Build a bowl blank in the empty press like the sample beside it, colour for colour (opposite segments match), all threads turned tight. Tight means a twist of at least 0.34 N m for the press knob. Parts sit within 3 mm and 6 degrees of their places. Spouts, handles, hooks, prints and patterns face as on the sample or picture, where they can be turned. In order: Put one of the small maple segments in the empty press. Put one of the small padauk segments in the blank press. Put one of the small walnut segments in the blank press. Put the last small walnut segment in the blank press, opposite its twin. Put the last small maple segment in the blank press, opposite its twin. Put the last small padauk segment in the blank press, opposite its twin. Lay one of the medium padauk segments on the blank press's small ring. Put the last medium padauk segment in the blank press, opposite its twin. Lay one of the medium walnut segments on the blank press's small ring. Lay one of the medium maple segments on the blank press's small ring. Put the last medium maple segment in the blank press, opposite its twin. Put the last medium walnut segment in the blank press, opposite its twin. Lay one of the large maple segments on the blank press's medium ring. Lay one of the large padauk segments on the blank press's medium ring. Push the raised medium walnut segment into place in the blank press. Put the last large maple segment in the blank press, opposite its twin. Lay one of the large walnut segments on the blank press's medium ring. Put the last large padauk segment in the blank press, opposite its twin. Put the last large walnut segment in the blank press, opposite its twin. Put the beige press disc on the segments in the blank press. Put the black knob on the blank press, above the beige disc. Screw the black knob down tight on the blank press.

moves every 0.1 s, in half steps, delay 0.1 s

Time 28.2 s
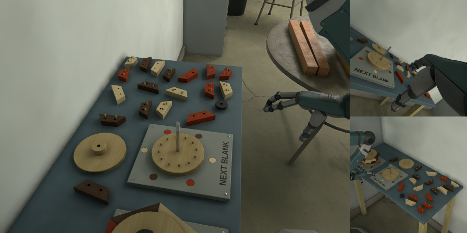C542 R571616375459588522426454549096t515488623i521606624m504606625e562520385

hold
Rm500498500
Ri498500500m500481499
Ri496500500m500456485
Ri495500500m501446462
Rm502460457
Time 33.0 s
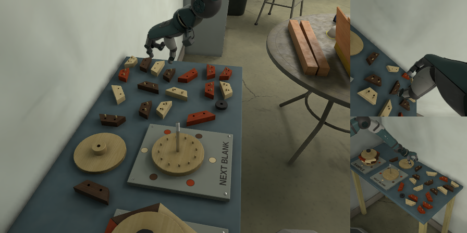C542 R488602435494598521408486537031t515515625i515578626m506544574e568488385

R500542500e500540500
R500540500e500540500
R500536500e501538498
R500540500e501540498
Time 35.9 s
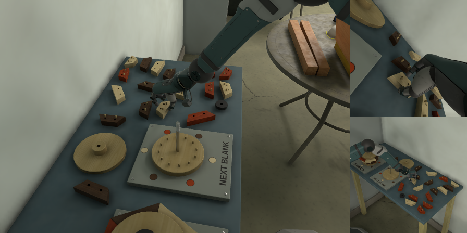C542 R488650435495597522408487536021t515522625i515571626m506544574e566534386

Rt500503499i500496499
Rm500500498
R500504500499502502500m500500497
R502502501492510505500
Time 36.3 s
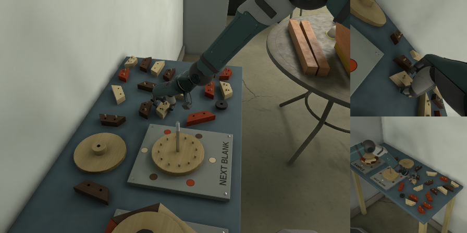C542 R488652435494597522408487536019t515524625i515571626m506544574e566536386

R502502504484518506500
R501502503487516506500
hold
hold
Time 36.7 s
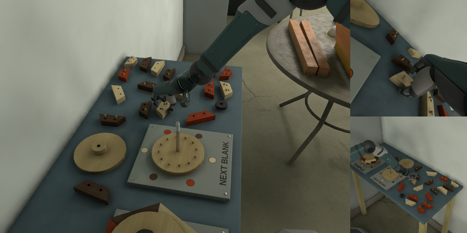C542 R488652435492599515412486546019t514523624i515570625m506544571e566536387

Rt502505499i500494499m500500499
Rt503513497i502487497m500500498
Rt504522494i503478493m500500497
R502500501t504526492i504474491m500500497
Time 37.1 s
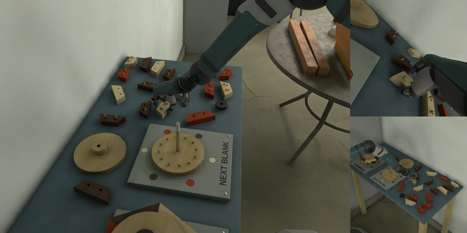C542 R488652435492599515412486546018t514524624i515569625m506544570e566536387

R503488499m500500497
R510474495m500500497
R530456483t503526492m500500497
R551446468m500500497
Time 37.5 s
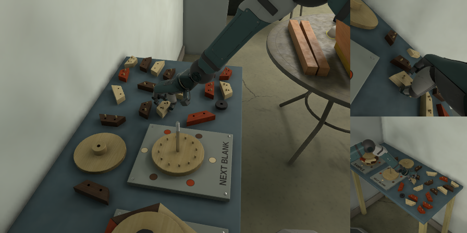C542 R489650435492599515412486546017t515525624i516568625m506544566e567533386

R571446448497500501500
R586454429m500501498
R584466413498496499500
R575474401498492499500
